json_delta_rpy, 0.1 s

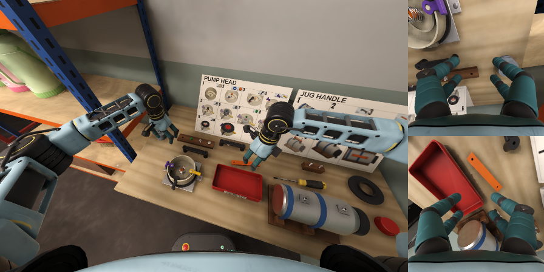R 398 -201 125, -1 0 -100, 63 -78 -1, 50, tips 19 -33 131, 19 33 131, -19 33 131, -19 -33 131. L 532 170 112, 7 -5 -100, 47 88 -1, 55, tips 19 36 131, 19 -36 131, -19 -36 131, -19 36 131. Base. Camera 130 0 599, 63 0 -77, 0 -100 0

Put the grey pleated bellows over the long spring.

{"right": {"grip": 0.45}, "left": {"position": {"x": 16.9, "y": 12.2, "z": -6.5}, "rotation": {"roll": 0.3, "pitch": 1.0, "yaw": 2.5}, "grip": 0.50}}
